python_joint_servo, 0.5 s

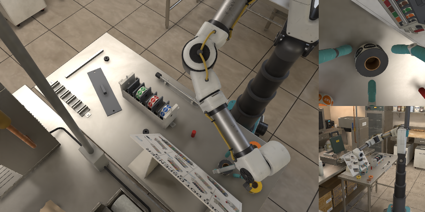R joints 67 13 -95 70 -113 87 -17, 493 -21 23, -5 -24 -97, -20 -95 25, 78, tips 0 -46 199, 39 23 200, -39 23 199. Torso joints 538. Base. Camera 855 -137 998, -43 -22 -88, -48 87 1
arm.servo_j([1.170, 0.231, -1.664, 1.225, -1.970, 1.511, -0.292])
arm.gripper.move(0.078)
arm.move_thumb(0.000, -0.046, 0.199)
arm.move_index(0.039, 0.023, 0.200)
arm.move_middle(-0.039, 0.023, 0.199)
torso.move(0.538)
base.move(0.000, 0.000, 0.000)

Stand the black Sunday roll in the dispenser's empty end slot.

arm.servo_j([1.166, 0.231, -1.666, 1.223, -1.973, 1.504, -0.292])
arm.gripper.move(0.060)
arm.move_thumb(0.000, -0.034, 0.199)
arm.move_index(0.030, 0.017, 0.200)
arm.move_middle(-0.030, 0.018, 0.199)
